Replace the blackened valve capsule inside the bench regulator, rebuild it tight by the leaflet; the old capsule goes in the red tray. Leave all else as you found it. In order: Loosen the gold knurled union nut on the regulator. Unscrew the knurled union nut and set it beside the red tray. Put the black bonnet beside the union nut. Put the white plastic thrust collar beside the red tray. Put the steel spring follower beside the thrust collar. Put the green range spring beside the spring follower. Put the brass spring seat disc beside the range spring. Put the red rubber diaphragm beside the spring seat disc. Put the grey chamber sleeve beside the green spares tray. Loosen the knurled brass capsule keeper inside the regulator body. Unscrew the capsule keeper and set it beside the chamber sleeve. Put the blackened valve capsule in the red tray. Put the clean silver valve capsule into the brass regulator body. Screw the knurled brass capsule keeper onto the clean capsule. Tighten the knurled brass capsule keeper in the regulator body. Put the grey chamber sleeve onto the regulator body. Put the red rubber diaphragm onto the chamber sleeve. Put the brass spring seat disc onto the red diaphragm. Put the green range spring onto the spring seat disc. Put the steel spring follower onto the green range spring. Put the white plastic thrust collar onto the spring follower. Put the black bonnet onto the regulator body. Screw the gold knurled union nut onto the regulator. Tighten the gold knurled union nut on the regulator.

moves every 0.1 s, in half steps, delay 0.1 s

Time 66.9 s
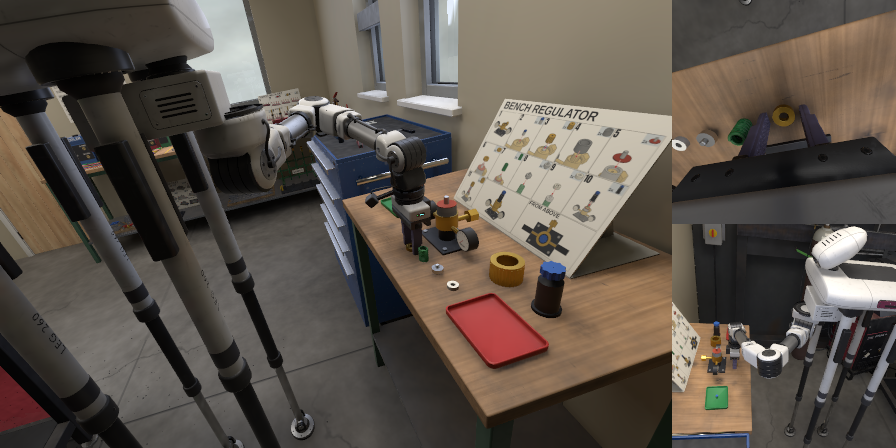C527 R528607413500600500478500597042e477530486

hold
R500492500
R500478500
R506452503500500500489
R513422504e497456495
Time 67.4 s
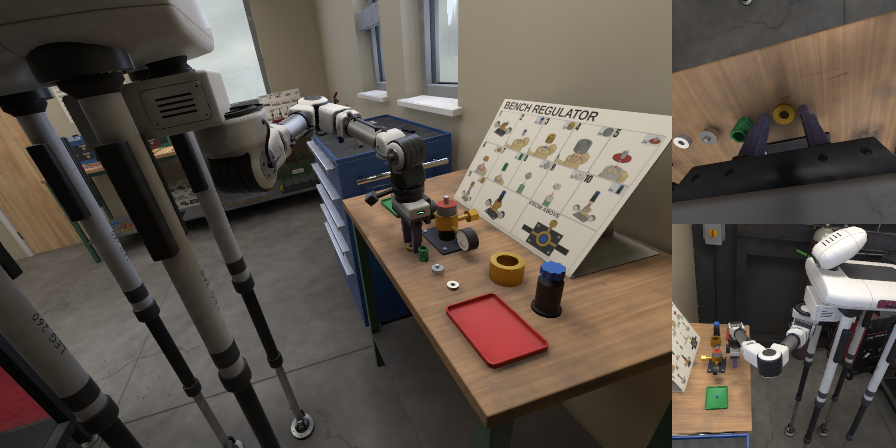C527 R528605413500600500478500597043e477529486

R529406507e498444493
R544404510
R560410514
R576420517
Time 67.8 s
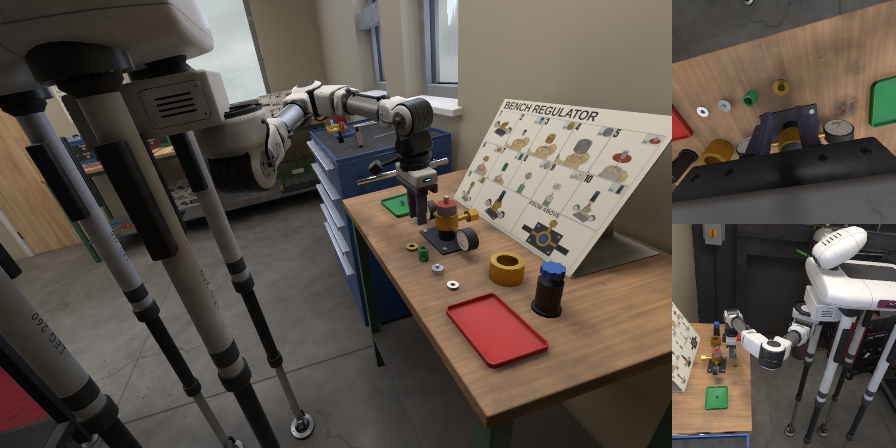C527 R534587414500600500478500597032e477519484

R575448516
R559482512
R537502509e519496490
Re507494495
